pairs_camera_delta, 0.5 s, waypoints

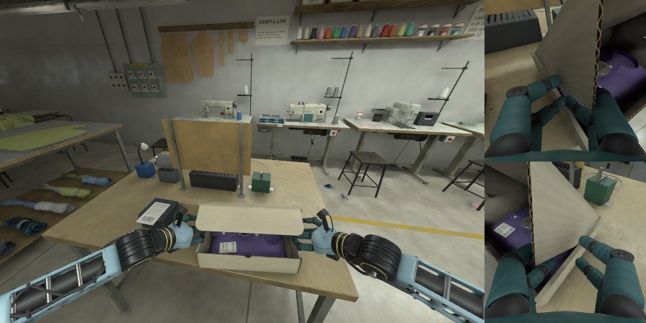R 185 228 540, -49 10 87, 82 -27 50, 37, tips 18 -26 131, 19 26 131, -19 23 131, -19 -23 131. L -136 224 562, 49 9 87, 82 27 -50, 0, tips 19 2 129, 19 -12 129, -19 -5 130, -19 5 130. Base. Camera 582, 0 -88 -48

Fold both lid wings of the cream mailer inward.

R: position x=+45 y=-20 z=-63 rotation rx=-4.7 ry=-1.4 rz=-5.7 grip=-6 thumb thumb_x=+0 thumb_y=+3 thumb_z=+0 index index_x=+0 index_y=-4 index_z=-1 middle middle_x=+0 middle_y=-2 middle_z=+0 ring ring_x=+0 ring_y=+1 ring_z=-1 | L: position x=-1 y=+2 z=+1 rotation rx=-0.7 ry=+0.1 rz=+0.1 thumb thumb_x=-1 thumb_y=-22 thumb_z=-15 index index_x=+0 index_y=+27 index_z=-14 middle middle_x=+0 middle_y=+31 middle_z=-23 ring ring_x=+0 ring_y=-32 ring_z=-23 | base forward=+0 left=+0 turn_left=+0.0
